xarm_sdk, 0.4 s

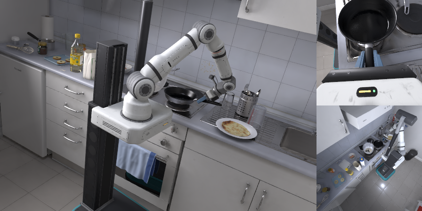R 177 479 90, -66 1 -76, 2 100 -1, 24. Base. Camera 824 -1053 771, -47 77 -42, 80 58 16
arm.set_servo_cartesian([177.1, 479.4, 90.2, -179.1, -40.9, 178.2])
arm.set_gripper_position(183)
base.move(0.0, 0.0, 0.0)

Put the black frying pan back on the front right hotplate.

arm.set_servo_cartesian([176.6, 479.6, 59.5, -179.7, -39.5, 178.9])
arm.set_gripper_position(384)
base.move(-0.2, 0.0, 0.0)
